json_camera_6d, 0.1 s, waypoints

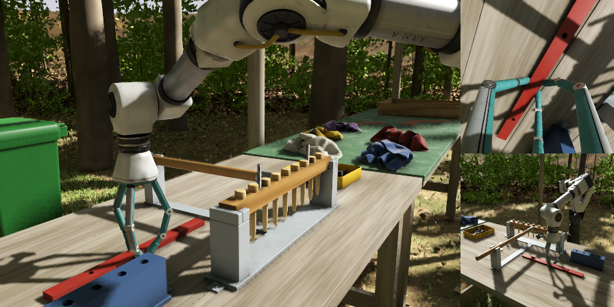R -177 192 808, 1 98 21, 82 11 -56, 27, tips 0 -25 199, 13 11 198, -13 11 198. Base. Camera 369, -1 -98 -21
{"arm": {"position": [-0.177, 0.192, 0.808], "rotation": [0.572, -0.182, 0.800, 0.820, 0.110, -0.561], "gripper": 0.027, "thumb": [0.000, -0.025, 0.199], "index": [0.013, 0.011, 0.198], "middle": [-0.013, 0.011, 0.198]}, "base": [0.000, 0.000, 0.000]}

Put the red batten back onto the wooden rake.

{"arm": {"position": [-0.178, 0.187, 0.807], "rotation": [0.561, -0.179, 0.808, 0.827, 0.110, -0.551], "gripper": 0.011, "thumb": [0.000, -0.012, 0.196], "index": [0.012, 0.001, 0.196], "middle": [-0.012, 0.001, 0.196]}, "base": [0.000, 0.000, 0.000]}
